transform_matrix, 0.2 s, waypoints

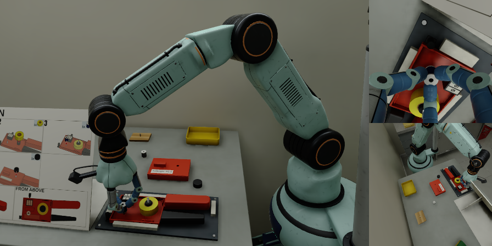R 471 207 44, 1 0 -100, 0 -100 0, 11, tips 0 -13 145, 12 7 146, -12 7 146. Camera 237 656 508, 13 -89 -44, -99 -13 -3
matrix: 1.000 -0.004 0.008 0.471 -0.004 -1.000 -0.004 0.207 0.008 0.004 -1.000 0.044; gripper: 0.011; thumb: 0.000 -0.013 0.145; index: 0.012 0.007 0.146; middle: -0.012 0.007 0.146

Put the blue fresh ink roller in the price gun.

matrix: 1.000 -0.005 0.008 0.471 -0.005 -1.000 -0.005 0.207 0.008 0.005 -1.000 0.036; gripper: 0.000; thumb: 0.000 0.001 0.138; index: -0.006 -0.003 0.135; middle: 0.006 -0.003 0.135
